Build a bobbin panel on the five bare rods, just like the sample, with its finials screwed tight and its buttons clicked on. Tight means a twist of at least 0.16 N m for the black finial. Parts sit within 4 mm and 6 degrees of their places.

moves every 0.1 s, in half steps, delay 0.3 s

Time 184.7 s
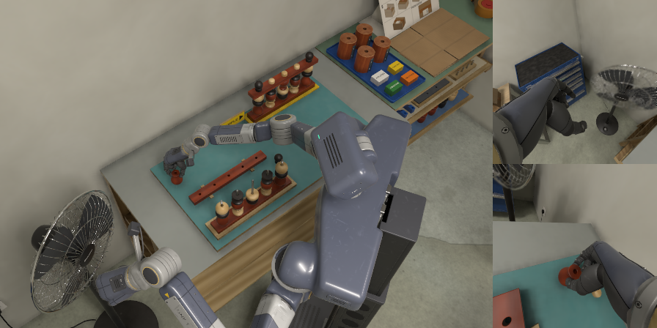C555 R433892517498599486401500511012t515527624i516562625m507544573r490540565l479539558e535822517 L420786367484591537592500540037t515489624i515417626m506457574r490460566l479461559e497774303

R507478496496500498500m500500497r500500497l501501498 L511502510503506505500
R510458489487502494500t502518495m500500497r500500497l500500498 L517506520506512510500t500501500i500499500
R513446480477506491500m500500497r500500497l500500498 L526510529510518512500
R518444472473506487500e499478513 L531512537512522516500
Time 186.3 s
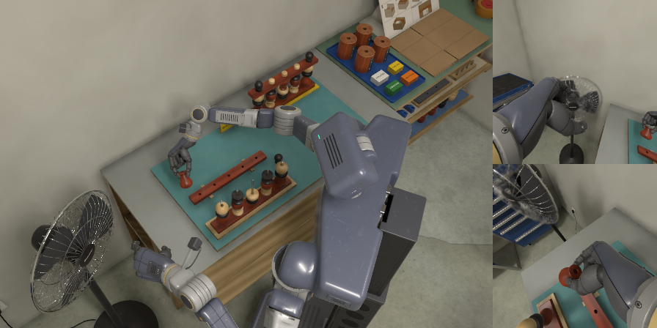C555 R446859494520562424410542511011t515528624i515562625m507545563r490543556l478542551e537817522 L439795396483567572594534491038t515490624i515416626m506457574r490460566l479461559e511816304

R522462467467506485500 L531514542514524517500
R522462467467506485500 L531514542514524517500
R522464467469506484500e511512498 L530516540514524517500
R523462466469506484500e513514499 L529516541514526517500
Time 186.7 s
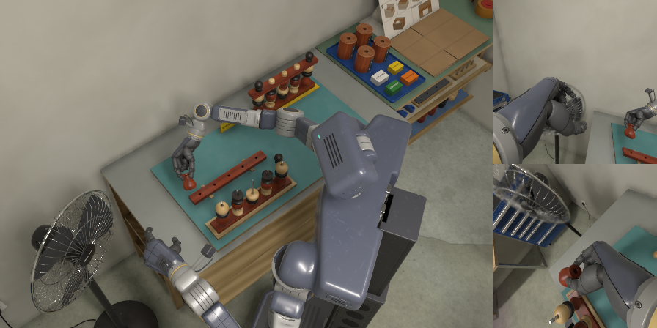C555 R450850487521539410416554504011t515528624i515562625m507545563r490543556l478542551e540819522 L446797405489557581585548478038t515490624i515416626m506457574r490460566l479461559e516828311

R524462463467506485500e517520494 L529514541512526519500
R522462464467508485500e519524493 L530514543512524519500
R522464464467506485500 L530516543514524517500
R523464466467506485500 L530516543514524517500
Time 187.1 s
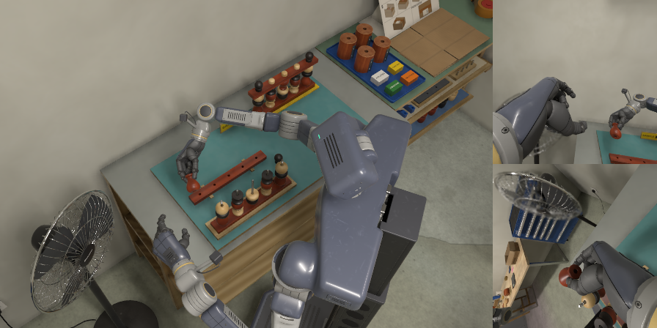C555 R455840478519510402424564492011t515528624i515562625m507545563r490543556l478542551e544823521 L453801416499546589570563468038t515490624i515416626m506457574r490460566l479461559e520839321

R524462463469506484500 L530514543512524519500
R524462463469506484500 L530514543512524519500e494520539
R524462463467508485500 L529514541514524517500e490516537
R523462462467508485500 L529516541514524517500e487514535
